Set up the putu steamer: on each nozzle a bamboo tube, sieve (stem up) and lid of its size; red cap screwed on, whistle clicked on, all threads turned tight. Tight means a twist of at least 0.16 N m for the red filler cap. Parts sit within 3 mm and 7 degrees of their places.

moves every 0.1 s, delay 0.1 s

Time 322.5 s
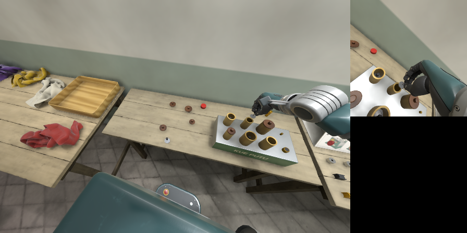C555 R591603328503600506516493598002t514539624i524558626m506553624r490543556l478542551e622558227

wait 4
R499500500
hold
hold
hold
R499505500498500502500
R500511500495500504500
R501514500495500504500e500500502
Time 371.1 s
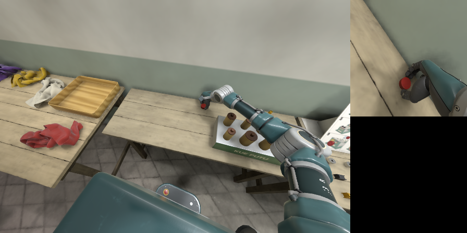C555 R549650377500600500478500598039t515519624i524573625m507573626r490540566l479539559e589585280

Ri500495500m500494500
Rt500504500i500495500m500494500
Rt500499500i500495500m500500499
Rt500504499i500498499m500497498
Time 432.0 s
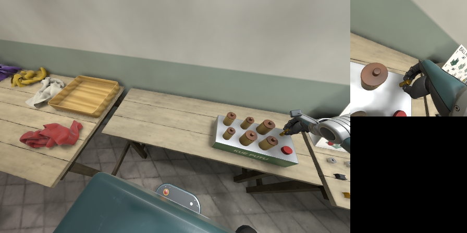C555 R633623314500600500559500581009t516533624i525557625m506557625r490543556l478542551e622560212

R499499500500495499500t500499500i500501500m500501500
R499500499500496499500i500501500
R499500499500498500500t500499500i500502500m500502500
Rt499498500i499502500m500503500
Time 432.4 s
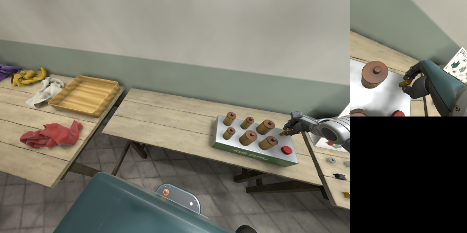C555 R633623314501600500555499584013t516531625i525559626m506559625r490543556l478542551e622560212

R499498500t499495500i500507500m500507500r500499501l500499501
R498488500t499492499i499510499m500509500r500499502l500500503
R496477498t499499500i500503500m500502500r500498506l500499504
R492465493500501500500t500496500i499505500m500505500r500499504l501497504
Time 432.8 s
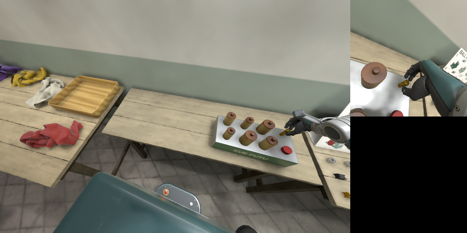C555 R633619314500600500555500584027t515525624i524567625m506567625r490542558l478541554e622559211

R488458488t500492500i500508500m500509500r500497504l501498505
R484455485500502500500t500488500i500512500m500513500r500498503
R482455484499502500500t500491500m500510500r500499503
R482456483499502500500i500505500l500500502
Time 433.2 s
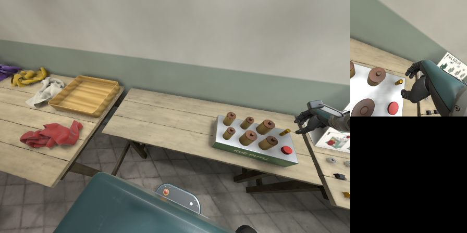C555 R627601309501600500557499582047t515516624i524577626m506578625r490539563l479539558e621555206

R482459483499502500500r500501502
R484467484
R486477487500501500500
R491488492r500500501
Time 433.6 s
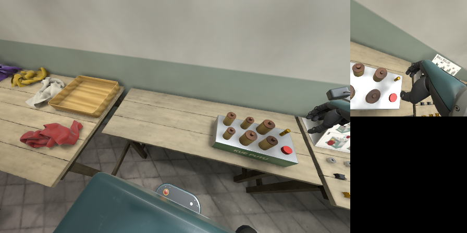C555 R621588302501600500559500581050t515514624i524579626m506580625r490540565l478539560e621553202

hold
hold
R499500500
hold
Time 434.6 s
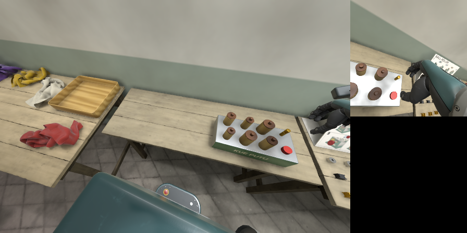C555 R621587302501600500559500581050t515514624i524579626m506580625r490540566l478539560e620553202

done
